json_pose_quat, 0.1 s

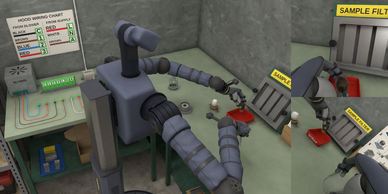R 452 -263 987, 19 4 -98, 96 20 19, 40, tips 16 18 124, 24 73 125, 7 73 125, -10 43 56, -22 42 51. L 691 -70 962, 20 -54 -82, -94 -35 0, 24, tips 16 -27 124, 25 -65 126, 7 -66 125, -10 -43 56, -22 -42 51. Base. Camera -384 -891 1911, 40 71 -57, 86 -51 -3
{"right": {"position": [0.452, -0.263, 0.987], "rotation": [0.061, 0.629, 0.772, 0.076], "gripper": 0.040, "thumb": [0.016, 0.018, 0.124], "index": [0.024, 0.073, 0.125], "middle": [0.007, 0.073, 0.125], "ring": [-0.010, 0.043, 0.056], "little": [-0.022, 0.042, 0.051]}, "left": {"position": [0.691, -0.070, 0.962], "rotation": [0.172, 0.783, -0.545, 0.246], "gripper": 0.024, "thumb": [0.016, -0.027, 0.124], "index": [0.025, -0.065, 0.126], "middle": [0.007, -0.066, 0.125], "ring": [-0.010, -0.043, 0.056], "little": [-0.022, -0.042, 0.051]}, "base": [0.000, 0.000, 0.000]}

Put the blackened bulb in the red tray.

{"right": {"gripper": 0.026, "thumb": [0.017, 0.040, 0.119], "index": [0.023, 0.062, 0.123], "middle": [0.006, 0.062, 0.122]}, "left": {"position": [0.692, -0.070, 0.956], "gripper": 0.009, "thumb": [0.020, -0.062, 0.110], "index": [0.021, -0.046, 0.119], "middle": [0.006, -0.050, 0.118], "ring": [-0.010, -0.042, 0.056], "little": [-0.021, -0.042, 0.051]}}
